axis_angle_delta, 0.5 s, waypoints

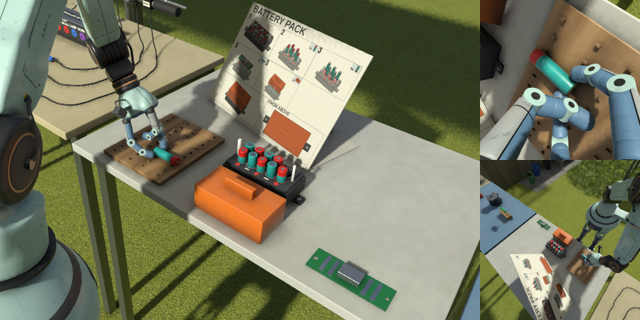R 386 108 36, 0 -58 -81, 0 81 -58, 33, tips 0 28 103, 20 11 146, -19 11 147. Base. Camera -210 -535 662, 66 45 -60, 60 -80 6

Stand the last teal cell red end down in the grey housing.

position: 0.0 0.0 0.0; rotation: 0.78 -0.08 0.62 0.1; gripper: 1.0; thumb: 0.0 0.0 0.0; index: -2.0 -1.2 -0.8; middle: 2.0 -1.1 -0.9
base: 0.0 0.0 0.0
